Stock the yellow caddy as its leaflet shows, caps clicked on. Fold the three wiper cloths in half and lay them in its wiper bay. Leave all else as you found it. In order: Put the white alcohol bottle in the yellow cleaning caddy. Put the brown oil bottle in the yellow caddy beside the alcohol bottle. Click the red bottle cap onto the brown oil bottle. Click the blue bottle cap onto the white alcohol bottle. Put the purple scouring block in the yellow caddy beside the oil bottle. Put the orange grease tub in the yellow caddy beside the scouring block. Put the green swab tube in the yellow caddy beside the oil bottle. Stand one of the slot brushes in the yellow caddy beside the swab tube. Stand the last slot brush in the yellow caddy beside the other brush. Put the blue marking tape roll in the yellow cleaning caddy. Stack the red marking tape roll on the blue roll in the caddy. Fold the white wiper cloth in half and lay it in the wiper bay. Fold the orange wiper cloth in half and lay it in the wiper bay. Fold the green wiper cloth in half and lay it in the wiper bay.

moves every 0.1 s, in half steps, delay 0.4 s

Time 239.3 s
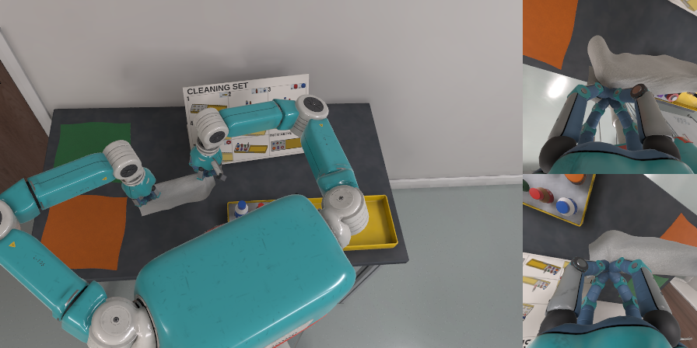C560 R484773404488599494405490529000t500491620i506500618m500504617r493500619e554740432 L447773383512599506528490595000t500506618i508500619m500494618r496500617e386710333

R501498497
hold
hold
B500500498
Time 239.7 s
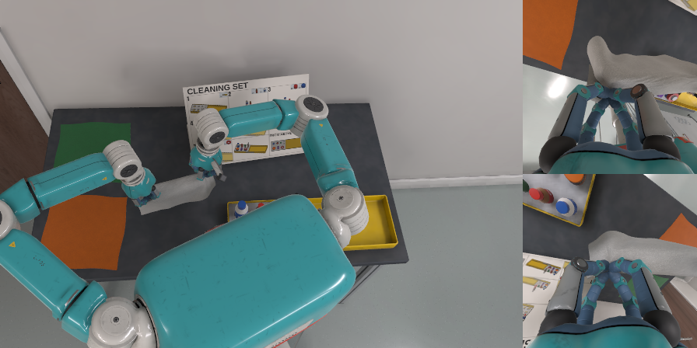C560 R484773403488599494405490529000t500491620i506500618m500504617r493500619e554740432 L447773383512599506528490595000t500506618i508500619m500494618r496500617e386710333

B500500492
B501500481
B502500470
B502499462
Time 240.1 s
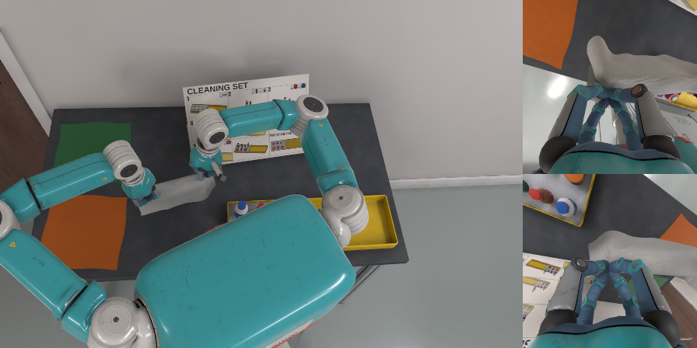C560 R484773403488599494405490529000t500491620i506500618m500504617r493500619e554740432 L447773383512599506528490595000t500506618i508500619m500494618r496500617e386710333

R503498501 L503496501 B502497455
B503496448
L501498502 B503494442
B503492438
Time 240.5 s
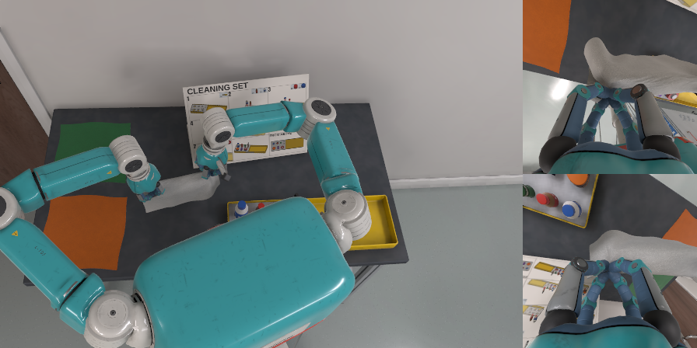C560 R489773405487599495407490535000t500491620i506500618m500504617r493500619e559740430 L451772387512599506535490593000t500506618i508500619m500494618r496500617e387710340

B502490435
Lr529500470 B502487433
Lt500479482i469500468r530500470 B502484429
R502498499 B503481428
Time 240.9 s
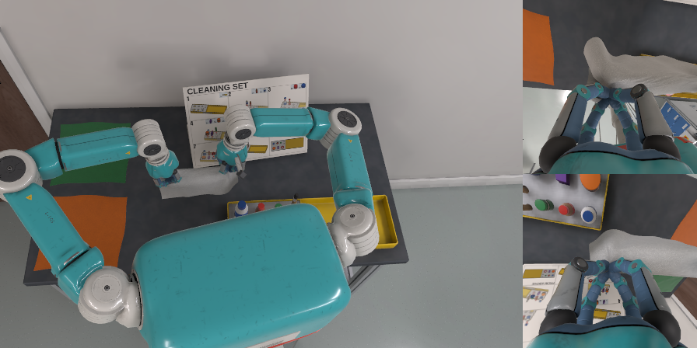C560 R503773409486599497414490551000t500491620i506500618m500504617r493500619e575740422 L462772398513599503550490586000t500506618i508500619m500494618r496500617e391710361

L503498501t500505505i503500505m500496505r495500506 B503479431
B503476434
Lt500503504i501500503m500498504r497500505 B503473436
Lt500498501i496500501m500503501r501500502 B504470439
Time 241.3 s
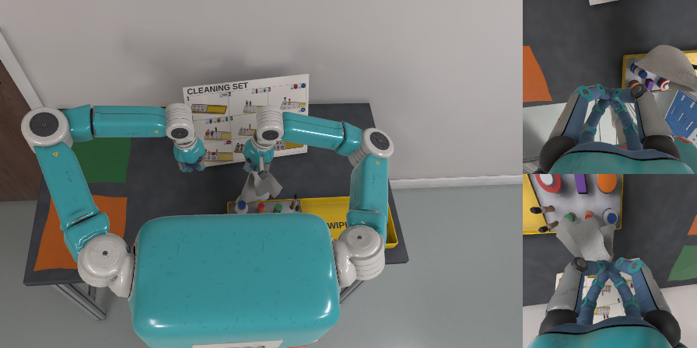C560 R522773411486599500429490569000t500491620i506500618m500504618r493500619e595740407 L480772410514599500569490572000t500506618i505500618m500494618r496500617e401710390

Lt500496500i495500500m500505500r504500500 B500499506
Lt500495500m500506500r505500500
Lt500494500i496500499m500506499
Lt500494498i492500496m500507496r507500497
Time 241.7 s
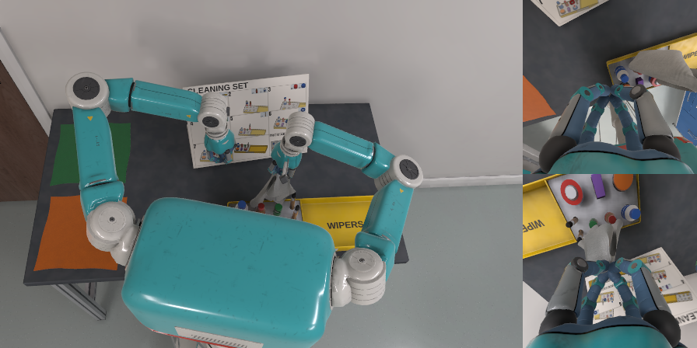C560 R540773408487599503446490584000t500491620i506500618m500504617r493500619e611740387 L499772417513599497583490554007t500510623i508500623m500490623r492500623e419710416

Lt500481487i472500480m500528480r527500480
Lt500470475i460500460m500541460r540500460
Lt500467469i457500448m500544449r543500449
Lt500469470i458500449m500542450r542500450
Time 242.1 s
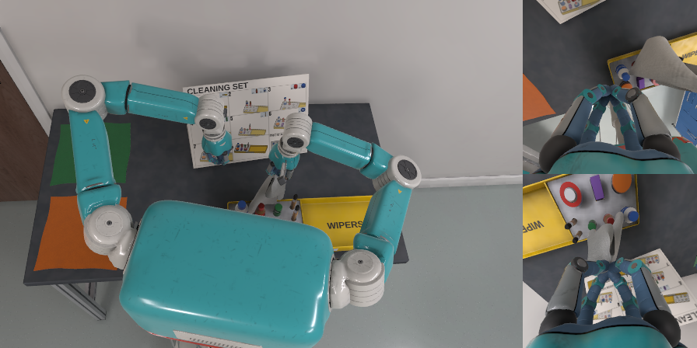C560 R537772408487599503443490582000t500491620i506500618m500504617r493500619e611740387 L495772415514599498582490557003t500508625i507500625m500492625r493500625e418710414

Li459500449r541500450
Lt500470470m500541450r540500450
Lt500471471i460500450m500540451r540500451
Li461500450r539500451
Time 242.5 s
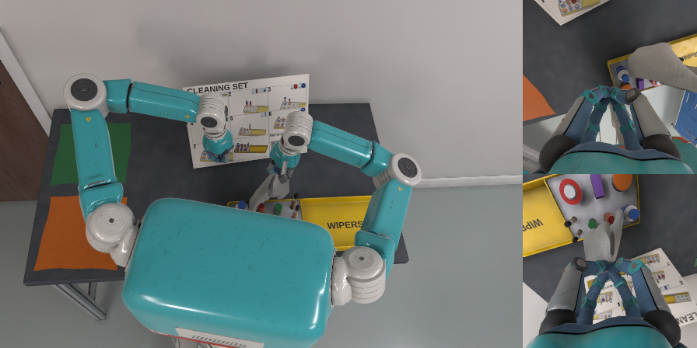C560 R537773409487599503443490582000t500491620i506500618m500504617r493500619e611740388 L496772416514599498581490557000t500505623i505500624m500495623r495500623e418710414

Lt500472471m500539451
Li462500451r538500452
Lt500473472m500538451
Li463500453m500537452r537500453
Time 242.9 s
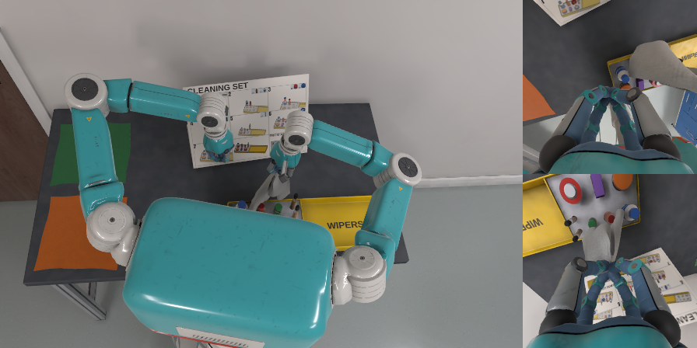C560 R537773409486599503443490582000t500491620i506500618m500504617r493500619e611740388 L496772416513599498581490557000t500505622i504500623m500495623r495500623e418710415

Lt500478478i466500462m500534461r533500462
Lt500483484i472500473m500528472r528500473
Lt500507502i505500503m500497502r496500503
Lt500509502m500496502
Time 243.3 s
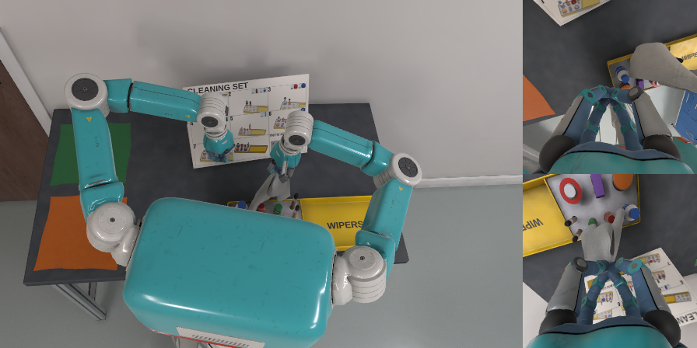C560 R538773409486599503443490582000t500491620i506500618m500504617r493500619e611740388 L496773416513599498581490557000t500505620i504500622m500495622r496500622e418710415

Lt500508502r496500503
Lt500505501
Li499500500m500501500r501500500
Lt500505501i498500500m500502500
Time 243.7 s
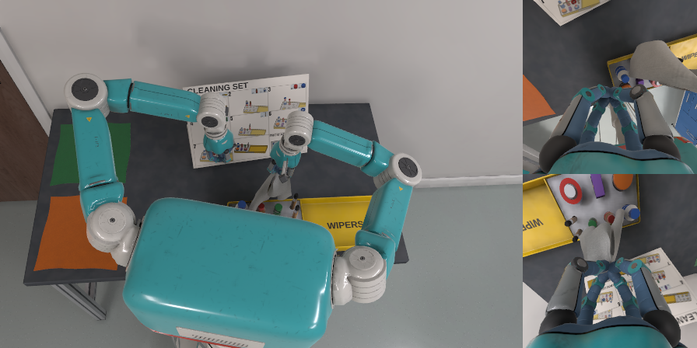C560 R538773409486599503443490582000t500491620i506500618m500504617r493500619e611740388 L496772416513599498581490557004t500509620i507500623m500492623r494500623e418710415

Lt500505501i497500499r503500499
Li497500499m500504499r503500499
Lt500503500m500504499
Lt500492496i486500490m500513491r514500491
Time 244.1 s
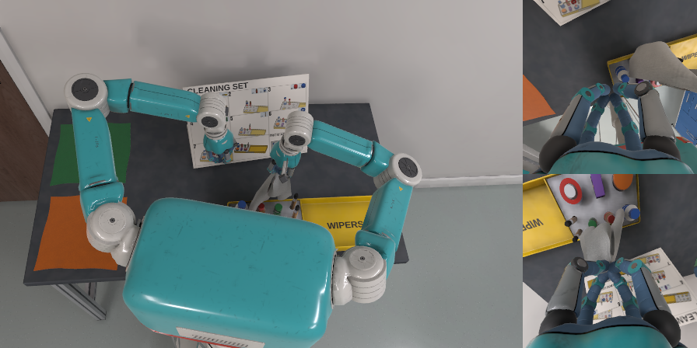C560 R538773409486599503443490582000t500491620i506500618m500504617r493500619e611740388 L496772416513599498581490557012t500515622i509500625m500490624r491500625e418710415

Lt500478487i469500473m500529474r530500473
Lt500470478i461500454m500538456r538500454
Lt500478483i463500454m500537456r537500454
Lt500488492i467500465m500532467r532500466
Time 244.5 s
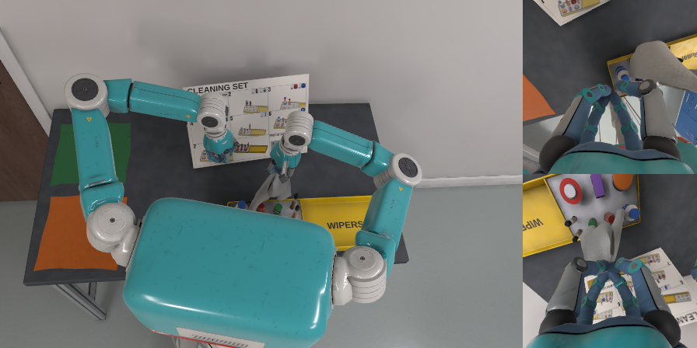C560 R538773409486599503443490582000t500491620i506500618m500504617r493500619e611740388 L496772416513599498581490557015t500520622i507500624m500492624r493500624e418710415

Lt500494496i473500475m500526477r526500476
Lt500500499i481500484m500518485r519500484
Lt500505502i489500492m500510492r510500492
Lt500511505i499500499m500500499r501500499
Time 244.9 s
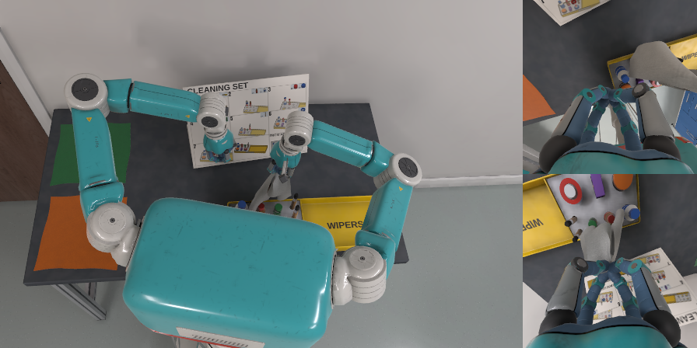C560 R538773409486599503443490582000t500491620i506500618m500504617r493500619e611740388 L496772416513599498581490557000t500506615i504500621m500494621r496500621e418710415

Lt500510505i499500500m500499500r500500499
Li499500500r501500500
Lt500490495i482500486m500518487r518500487
Lt500477485i469500468m500532470r531500469
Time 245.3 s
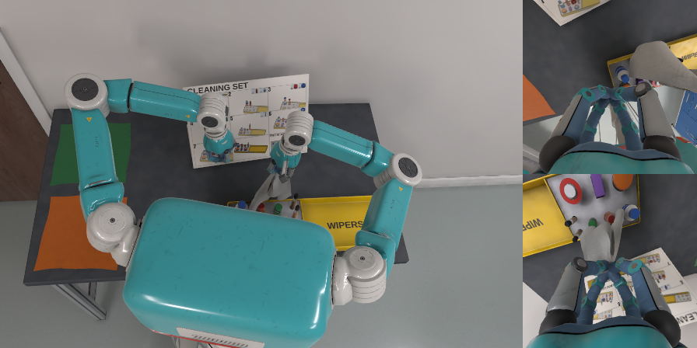C560 R538773409486599503443490582000t500491620i506500618m500504617r493500619e611740388 L496772416513599498581490557004t500509617i505500621m500492621r495500621e418710415

Lt500473480i465500456m500536459r535500457
Lt500483487i468500463m500532466r532500463
Lt500491493i474500473m500526476r526500474
Lt500496498i481500483m500519485r519500483
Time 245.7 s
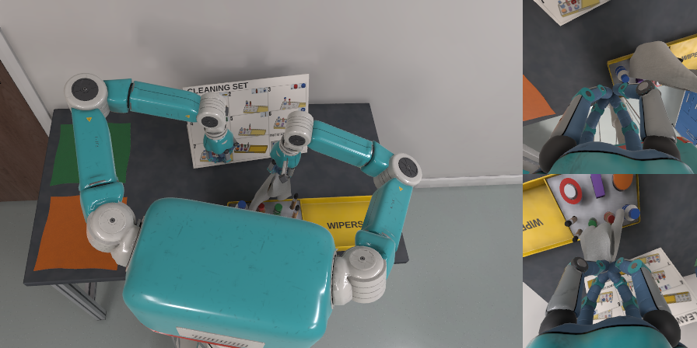C560 R538773409486599503443490582000t500491620i506500618m500504617r493500619e611740388 L496772416513599498581490557005t500511618i504500621m500492620r496500621e418710415

Lt500502501i489500491m500511492r511500491
Lt500508504i497500498m500502499r502500498
Lt500511505i503500502m500497502r497500502
Lt500508504
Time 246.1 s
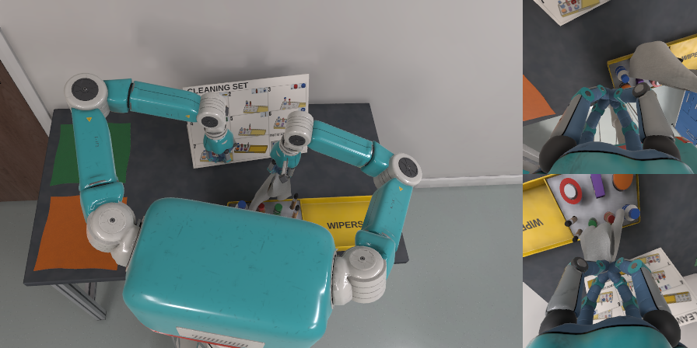C560 R538773409486599503443490582000t500491620i506500618m500504617r493500619e611740388 L496772416513599498581490557000t500507615i504500620m500493618r496500619e418710415

Lt500492496i485500488m500516489r514500489
Lt500477485i471500469m500530471r530500470
Lt500474480i467500459m500534461r534500460
Lt500483487i471500467m500530468r530500467
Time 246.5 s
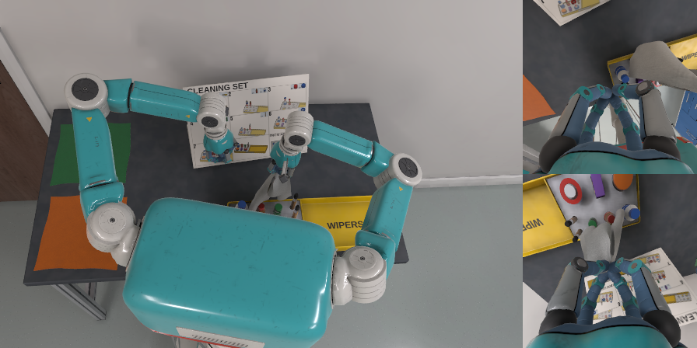C560 R538773409486599503443490582000t500491620i506500618m500504617r493500619e611740388 L496772416513599498581490557013t500516620i506500621m500490620r493500620e418710415

Lt500490493i476500477m500525478r524500477
Lt500496497i483500486m500519486r517500486
Lt500502500i490500493m500511493r510500493
Lt500507503i498500500m500503500r502500500
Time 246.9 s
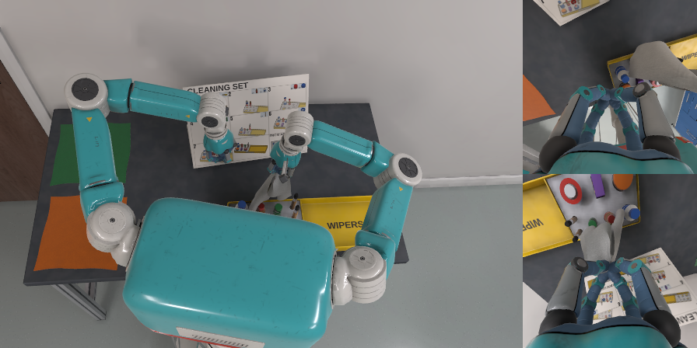C560 R538773409486599503443490582000t500491620i506500618m500504617r493500619e611740388 L496772416513599498581490557000t500507616i503500617m500493617r496500618e418710415

Lt500510505i503500503m500498503r497500503
Lt500508504
Lt500495498i489500492m500513492r511500492
Lt500479487i473500474m500528474r527500474
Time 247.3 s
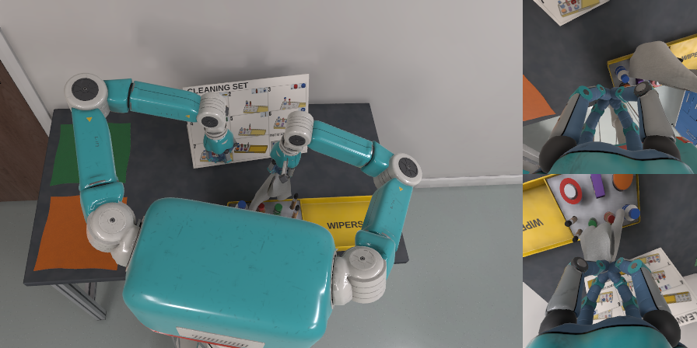C560 R538773409486599503443490582000t500491620i506500618m500504617r493500619e611740388 L496772416513599498581490557004t500510617i504500618m500492618r495500618e418710415

Lt500472479i467500459m500535460r533500460
Lt500481485i469500464m500532464r530500464
Lt500489491i475500475m500527475r525500475
Lt500494496i481500484m500520484r519500484
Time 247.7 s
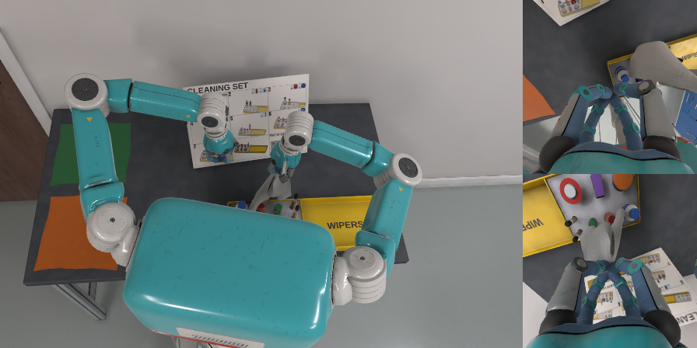C560 R538773409486599503443490582000t500491620i506500618m500504617r493500619e611740388 L496772416513599498581490557008t500513619i505500619m500492619r495500619e418710415

Lt500500499i488500492m500513492r512500492
Lt500506503i495500499m500505498r504500499
Lt500511505i503500504m500498503r496500504
Lt500509504i503500502r497500503
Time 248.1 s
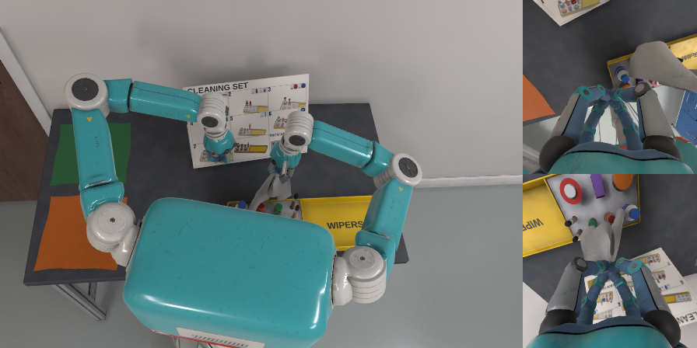C560 R538773409486599503443490582000t500491620i506500618m500504617r493500619e611740388 L496772416513599498581490557001t500507616i504500617m500493618r496500617e418710415

Lt500497499i491500493m500511493r509500494
Lt500480489i474500476m500527476r527500476
Lt500472479i467500460m500535459r535500459
Lt500479484i469500463m500533462r532500462
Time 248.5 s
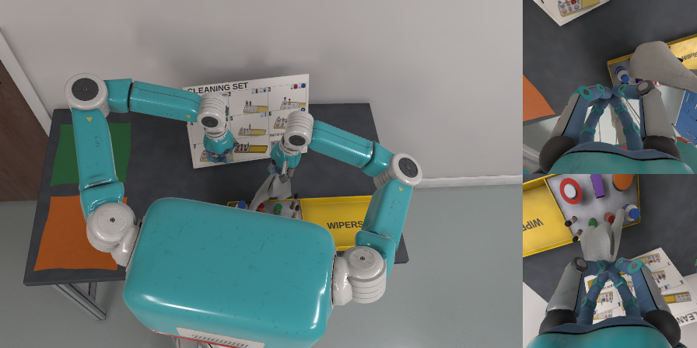C560 R538773409486599503443490582000t500491620i506500618m500504617r493500619e611740388 L496772416513599498581490557012t500516620i506500620m500490621r493500620e418710415

Lt500488491i474500474m500527474r526500473
Lt500494496i480500483m500521483r520500483
Lt500499499i487500491m500514491r513500491
Lt500505502i495500498m500506497r505500497
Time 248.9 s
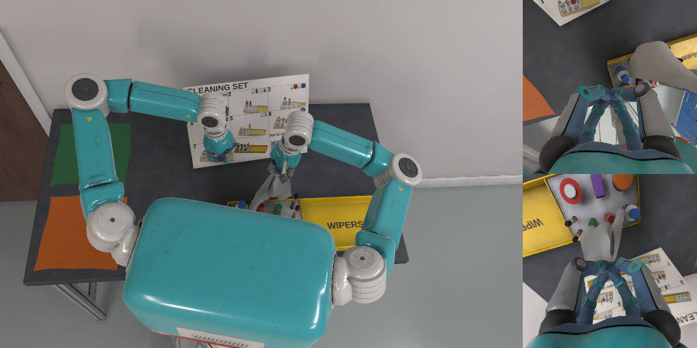C560 R538773409486599503443490582000t500491620i506500618m500504617r493500619e611740388 L496772416513599498581490557000t500507616i504500617m500493618r496500617e418710415

Lt500511504i503500503m500497502r496500503
Lt500509504i503500503m500498502
Lt500503502i498500500m500503499r502500500
Lt500485493i480500484m500521484r521500484
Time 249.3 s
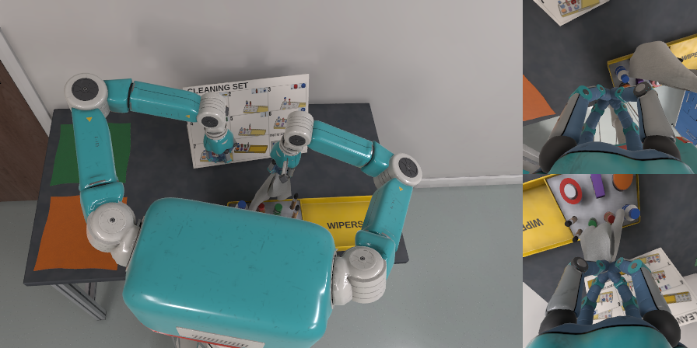C560 R538773409486599503443490582000t500491620i506500618m500504617r493500619e611740388 L496772416513599498581490557003t500509617i504500617m500493619r495500618e418710415

Lt500474482i469500465m500533465r533500465
R499494498 L496496497t500505504i512500505m500491504r490500505
R500488500e501486502 L487498500t500508506m500489505r489500505
R500480500e504474503 L474498501i515500506m500489505r485500505
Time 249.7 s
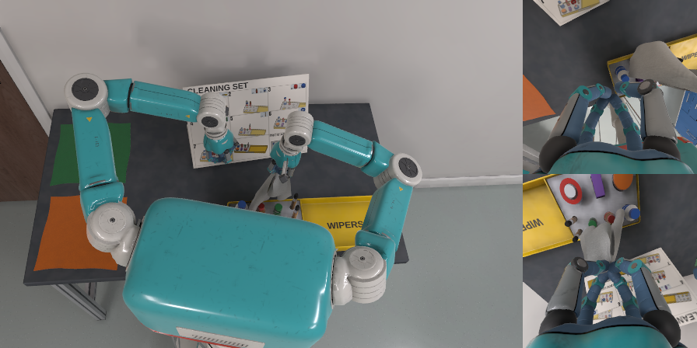C560 R538773409486599503443490582000t500491620i506500618m500504617r493500619e611740388 L496772416513599498581490557013t500517620i505500620m500491620r494500620e418710415

R499472503e502474504 L460498504t500501502i509500502m500494502r491500502
R497466504e494478505 L452496506t500501501i507500500m500495501r493500501
R498464505e495468504 L448496507i503500500m500498501r497500501
R500464504e499456503 L447498506t500504500i504500500m500496500r496500500
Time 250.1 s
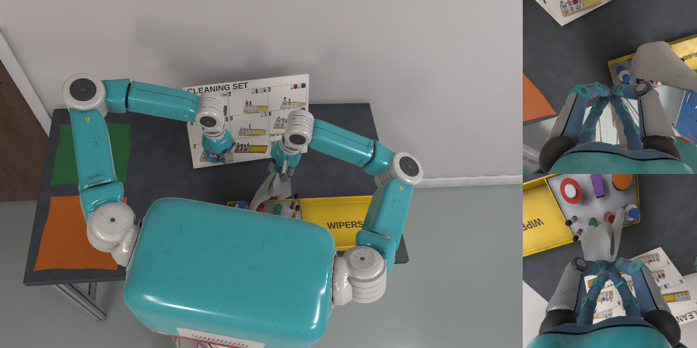C560 R538771410486599503443490582000t500491620i506500618m500504617r493500619e611739389 L494773417513599498581490557016t500515622i512500622m500486622r489500622e417710414

R500464504e499464503 L449498505i502500500m500498500
R500464504e499476503 L450498506t500506500i505500500m500495500r495500500
R500464504e495478503 L448498507i503500500e456502473
R500462504 L448494507t500507500i506500500m500494500r494500500
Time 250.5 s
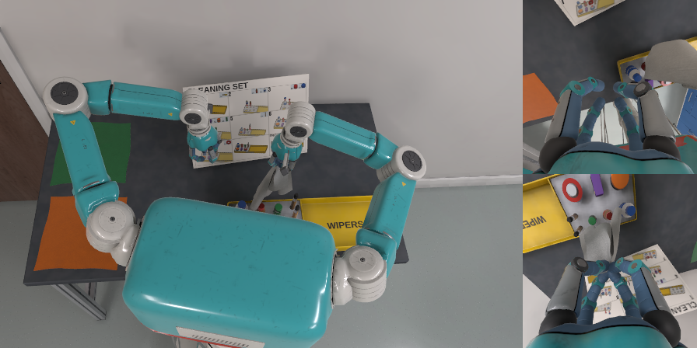C560 R537765411486599503443490582000t500491620i506500618m500504617r493500619e610733389 L484772418514599498581490557022t500516623i520500623m500481623r481500623e407710411

R497462504 L450496506i504500500
R497466504e494468501 L449500505t500506500i505500500m500495500r495500500
R498464505 L450498506t500504500i504500500m500496500r495500500
R500466504 L452496506t500505500i505500500m500495500r495500500
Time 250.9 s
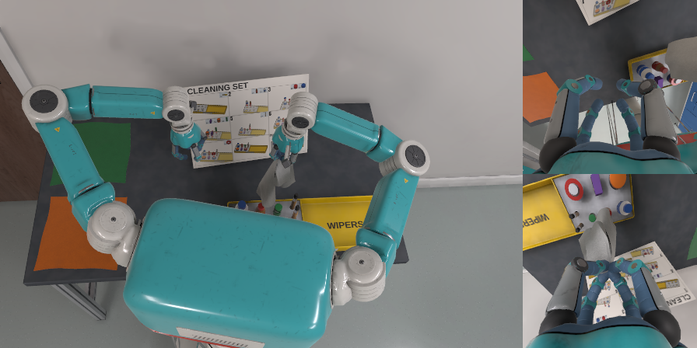C560 R538757412486599503443490582000t500491620i506500618m500504617r493500619e610726390 L472772420513599498581490557033t500522623i524500623m500476623r476500623e397710405

R501472502e497478499 L462496505i503500500m500497500r497500500
R501480502e499480498 L474498501
R500490500e499484498
Re502498499 L497498499
